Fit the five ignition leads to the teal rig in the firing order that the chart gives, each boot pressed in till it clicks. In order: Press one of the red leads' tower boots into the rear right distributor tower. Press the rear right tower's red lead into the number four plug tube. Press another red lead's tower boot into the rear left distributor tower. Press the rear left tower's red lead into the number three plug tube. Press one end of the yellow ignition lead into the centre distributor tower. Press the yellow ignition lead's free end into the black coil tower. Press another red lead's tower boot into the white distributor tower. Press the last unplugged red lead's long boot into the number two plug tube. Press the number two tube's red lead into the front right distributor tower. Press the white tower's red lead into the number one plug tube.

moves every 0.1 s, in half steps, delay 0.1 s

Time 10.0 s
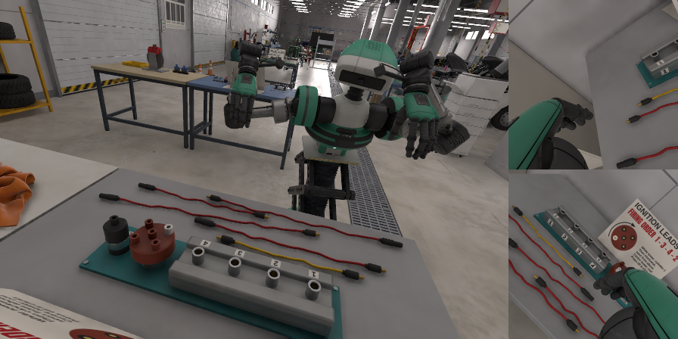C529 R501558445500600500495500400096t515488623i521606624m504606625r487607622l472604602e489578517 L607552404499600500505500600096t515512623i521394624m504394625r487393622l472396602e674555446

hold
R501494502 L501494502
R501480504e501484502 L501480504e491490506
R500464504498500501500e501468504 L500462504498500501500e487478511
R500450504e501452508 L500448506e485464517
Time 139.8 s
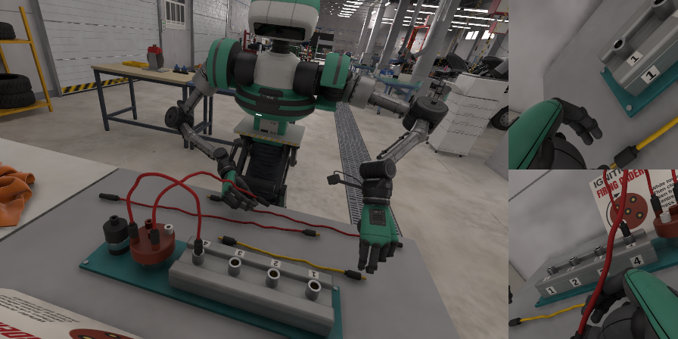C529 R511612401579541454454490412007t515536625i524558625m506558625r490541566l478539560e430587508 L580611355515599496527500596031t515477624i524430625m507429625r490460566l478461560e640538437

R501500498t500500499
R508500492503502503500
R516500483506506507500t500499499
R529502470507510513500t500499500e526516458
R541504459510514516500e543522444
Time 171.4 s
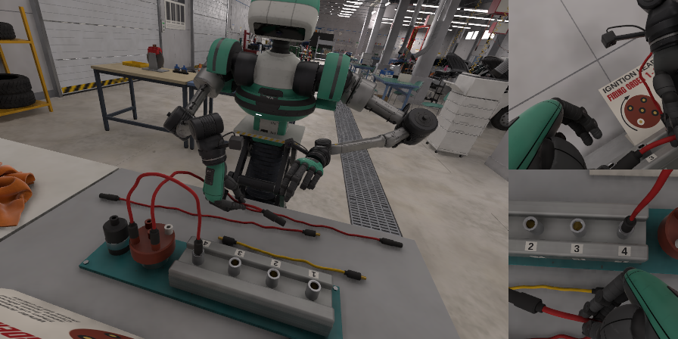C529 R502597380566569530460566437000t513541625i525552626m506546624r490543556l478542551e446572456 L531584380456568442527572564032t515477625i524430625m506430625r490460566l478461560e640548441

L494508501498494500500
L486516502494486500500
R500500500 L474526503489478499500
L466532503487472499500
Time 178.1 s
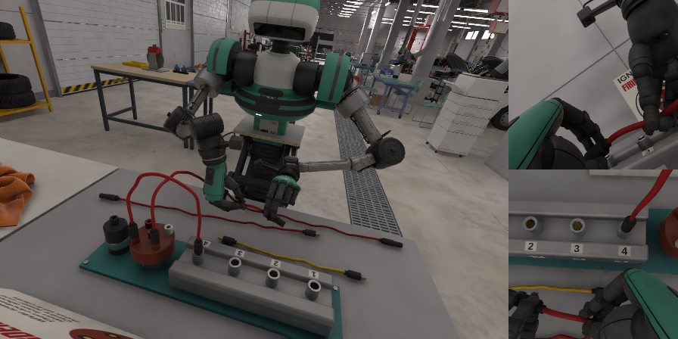C529 R502597380566569530460566437000t513541625i525552626m506546624r490543556l478542551e446572456 L521597374473560425512580559012t516467624i524439625m506440625r490459557l478459551e621573437

Rt504519490i497494496m500500496r500500503l500500502 Lt503468485i497517493m499516492
Rt502493499i499511499m501519502r500498508l501497505 Lr500499499
Rt501482500i499517499m501523502r500499506l501498504 Lt502468485i497516493m499515492
Rt501477502i499518499r500499503l500499503
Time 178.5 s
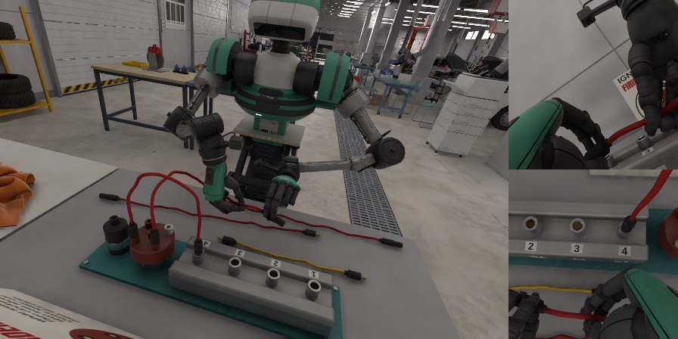C529 R502597380566569530460566437002t515541622i524557625m507557624r490541561l479540555e446572456 L521597374473560425512580559012t516467624i525440625m507440625r490458556l478459551e621573437

Rt501481501i500510500r500500502l500500502
Rt500494500r500500502
Rt500501500i500499501m499501500r500500502l500500502 Lt503467484i496517493m498517491
R498496499r500500502
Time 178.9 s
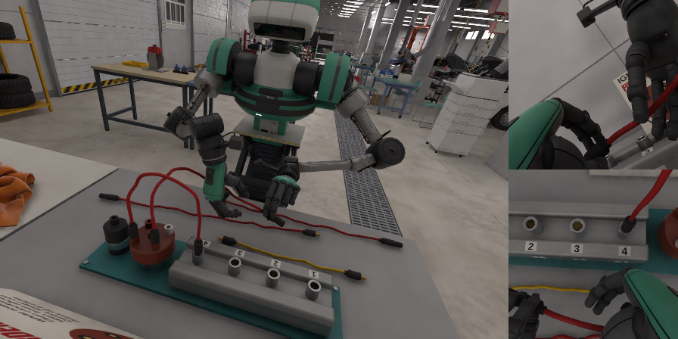C529 R502597380566569530460566437036t515520624i524571625m507570626r490541564l478540557e446572456 L521597374473560425512580559012t516467624i525440625m507439625r490458556l478459551e621573437

R493488496i500499500l500500502 Lt503466483m499518491
R488474495497502503500r500499501 L500498498502500500500t504464482i497519493m501518491
R487456497492502508500l501499501 L501496496504500501500t504462481i497520492m501519491
R492436502485502514500 L500494494505502503500m500519490
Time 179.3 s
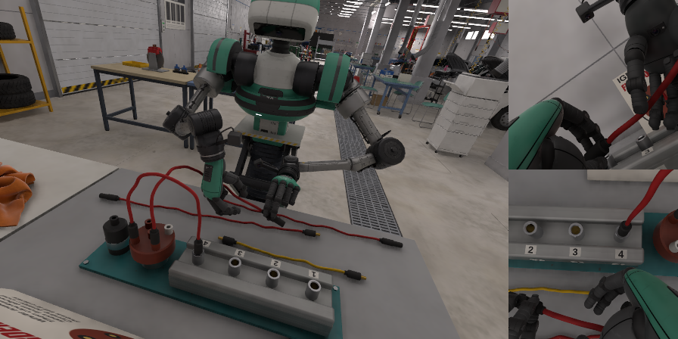C529 R501594379565570529459565436033t515523624i524570625m506571626r490540566l478539560e445571455 L521597374473561425512579560012t516466624i525440625m506439625r490458556l478459551e621573437

R502420508480502520500 L502492493507502502500t503464482i495519492m500518491
R506420515476504520500 L501488489510504506500t503466483i495518492
R506426523474504519500 L502486483514504507500t502467484m500517491
R494440534471504518500 L502484475519504510500t500468485i498517493m496515493e511476485
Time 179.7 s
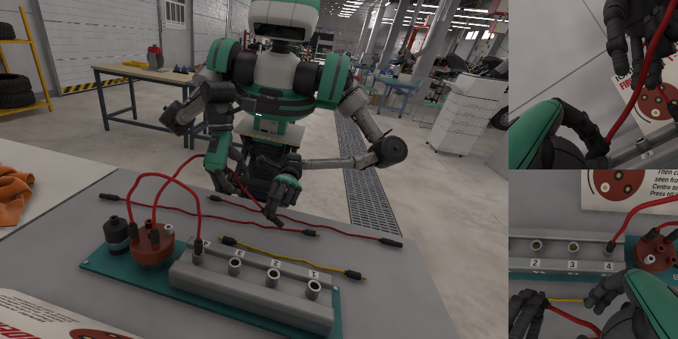C529 R500579381556581516450549429033t515523624i524570625m506571626r490540566l479539560e443567453 L521595372469564430511576564011t518466624i523440625m510440625r490458556l478459551e622571436

R482456544470502514500 L500482469524504512500e510472481
R470472553469502508500 L499476465529506517500
R465482556469502506500e439516559 L499474463532506519500m499516492
R461488556468500504500 L496476462530506519500
